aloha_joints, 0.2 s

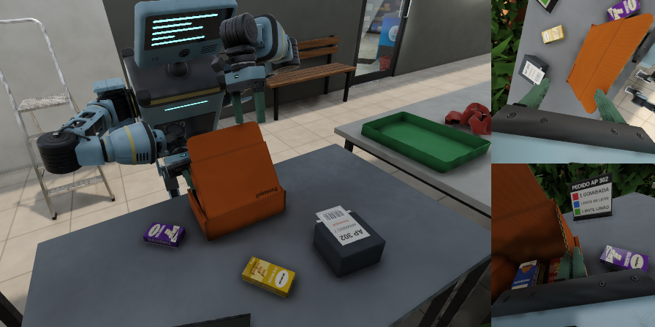R joints 125 33 -100 128 -165 94 102, 574 -108 114, 94 -3 -33, -4 -100 -4, 2. L joints 150 16 -84 73 -83 95 -21, 604 58 293, 33 -9 -94, -93 -19 -31, 85. Torso joints 294. Base. Camera 1186 -231 572, -76 35 -54, 45 89 -6
[2.626, 0.279, -1.469, 1.271, -1.452, 1.662, -0.369, 0.77, 2.180, 0.577, -1.739, 2.239, -2.877, 1.642, 1.780, 0.02, 0.294, 0.000, 0.000, 0.000]

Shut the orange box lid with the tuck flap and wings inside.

[2.609, 0.185, -1.492, 1.128, -1.445, 1.714, -0.543, 0.77, 2.179, 0.579, -1.736, 2.231, -2.859, 1.639, 1.779, 0.00, 0.294, 0.000, 0.000, 0.000]
